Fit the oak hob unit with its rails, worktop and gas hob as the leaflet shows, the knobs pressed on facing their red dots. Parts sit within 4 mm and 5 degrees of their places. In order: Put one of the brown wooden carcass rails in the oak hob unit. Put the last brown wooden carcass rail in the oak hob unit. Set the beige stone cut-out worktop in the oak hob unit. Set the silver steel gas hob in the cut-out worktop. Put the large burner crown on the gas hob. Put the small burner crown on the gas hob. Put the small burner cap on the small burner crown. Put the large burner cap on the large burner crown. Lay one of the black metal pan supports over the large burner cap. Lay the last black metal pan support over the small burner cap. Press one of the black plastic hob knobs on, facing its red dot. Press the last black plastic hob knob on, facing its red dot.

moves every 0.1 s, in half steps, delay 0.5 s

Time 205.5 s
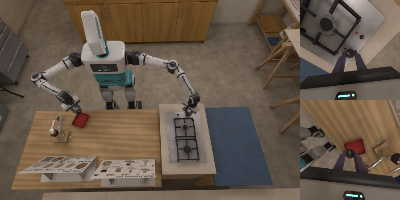C562 R344826401500600500430500428033e282768442 L574839399500600500429500570034e539762464

L500526500
hold
hold
L500526500
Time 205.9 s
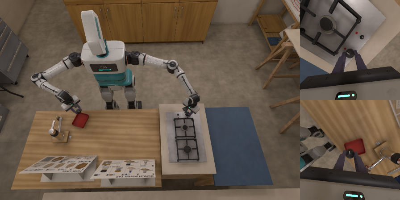C562 R344826401500600500430500428033e282768442 L574839399500600500429500570034e539763464

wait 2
L500518498
L500510498
L500502498
L500496498
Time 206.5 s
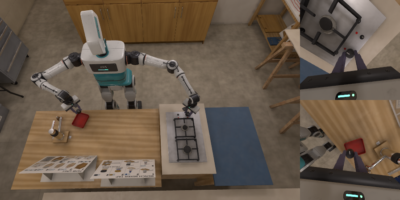C562 R344826401500600500430500428033e282768442 L574840399500600500429501570034e539763464

L500494498
hold
hold
hold
hold
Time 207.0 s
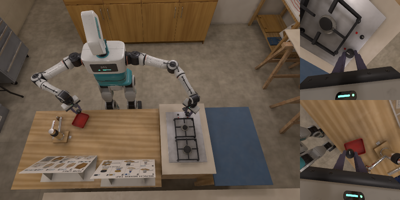C562 R344826401500600500430500428033e282768442 L574840399500600500429500570034e539763465

R495500487500516500500 L500494498500502500513
R490498473500536500500 L500490498
R486496457500558500500 L500474498
R481494446498572500500 L494462499
R480494440498580500500 L470456501
R480494438500584500500 L439456504
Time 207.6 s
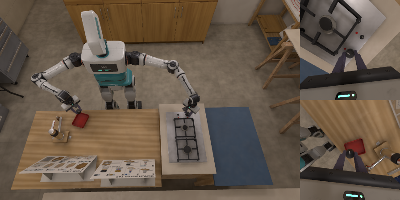C562 R344826401500600500429500429033e282768442 L574840399500600500429500570034e539763465

R478494436500584500500 L409470504
R478494436498584500500e518490480 L389488504
R480494436498584502500 L381498505
R480492438498584502500 L379498505
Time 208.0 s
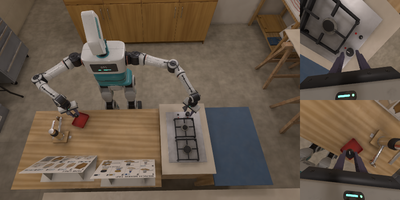C562 R340824389500600500403500476033e285768439 L571832399500600500429500571047e539761467

R480494438498584500500 L377498505
R478494436498584500500 L377498505e497492492
R478494436498584502500 L377498505e496486484
R480492436498584502500 L377498505
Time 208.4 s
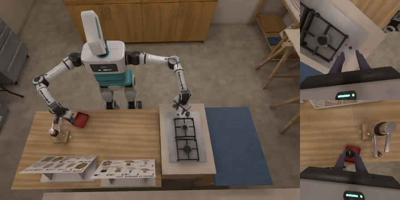C562 R336823377500600501405500532033e289767435 L552828399501600500429501571047e541761473

R480494438498582500500 L379498505
R481494440498578500500 L379498503
R484496452498562502500 L377498503
R489496467498544502500 L379498505e475474441
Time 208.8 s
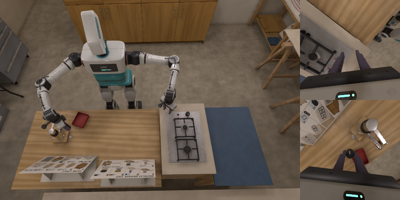C562 R331822363500600501443500583033e295767429 L526827400501600499429501571047e541761475

R494498481498522502500 L381498505
Re502492500 L387496504
L409498504
R500500500500500500500 L437498504
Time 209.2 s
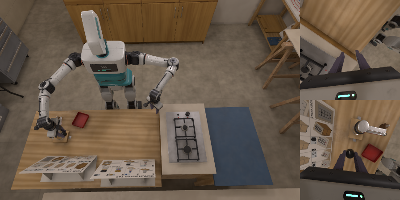C562 R327821350501600501500499600033e305765422 L500826401501600500429501571047e539758467

L468500501
hold
hold
hold
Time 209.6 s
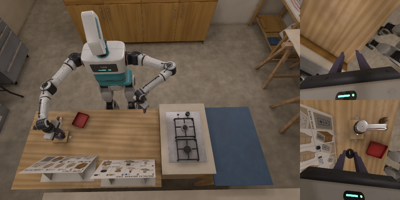C562 R326820347500600500515500599033e310764419 L473826402501600500429501571047e531752450

B500500501
B500500506
B501500514
B501500522
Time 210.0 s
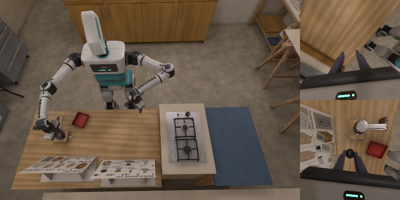C562 R326820347500600500515500599033e310764419 L469826403500600500429500571047e529752447

R502500500 L502500500 B501500529
B501500535
R502498500 B502500541
B502500548
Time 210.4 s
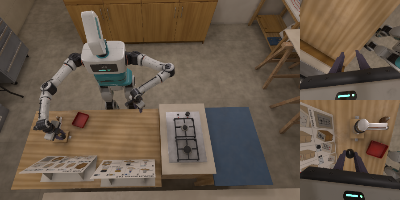C562 R329820345500600500513500599033e311764417 L471826404500600500428500569047e530752450

R502500498 L502500500 B502500554
L502500502 B502500559
B502500564
R502500500 L500500500500498500500 B503500569
